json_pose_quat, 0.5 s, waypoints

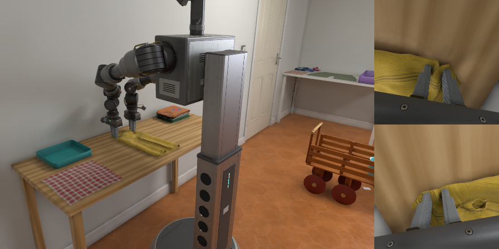R 594 -52 16, 0 3 -100, -100 -3 0, 19. L 590 89 17, 1 -2 -100, 100 3 1, 20. Base. Camera -729 986 692, 60 -72 -36, -76 -65 3
{"right": {"position": [0.594, -0.052, 0.016], "rotation": [0.011, -0.718, 0.696, 0.011], "gripper": 0.019}, "left": {"position": [0.590, 0.089, 0.017], "rotation": [0.013, 0.697, 0.717, -0.005], "gripper": 0.020}, "base": [0.000, 0.000, 0.000]}

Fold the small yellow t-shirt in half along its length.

{"right": {"position": [0.586, -0.053, 0.013], "rotation": [0.008, -0.718, 0.696, 0.011], "gripper": 0.008}, "left": {"position": [0.583, 0.089, 0.014], "rotation": [0.012, 0.697, 0.717, -0.007], "gripper": 0.007}}
